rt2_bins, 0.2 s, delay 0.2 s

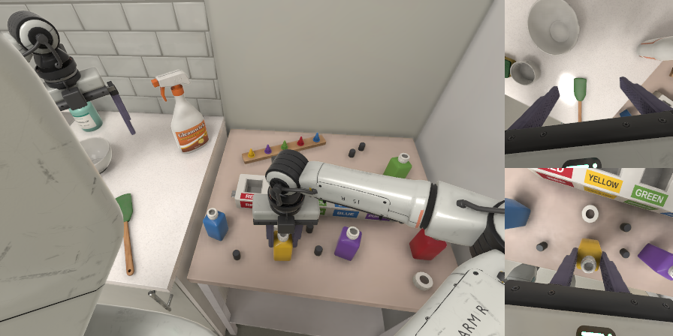R 390 -196 928, 0 0 -100, 9 -100 0, 45. L 537 262 1098, 0 0 -100, 64 -77 0, 128. Base. Camera 98 -192 1538, 64 12 -76, 12 -99 -6

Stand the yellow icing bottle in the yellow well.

0 134 128 147 128 127 125 171 128 128 128 128 128 128 0 128 128 128
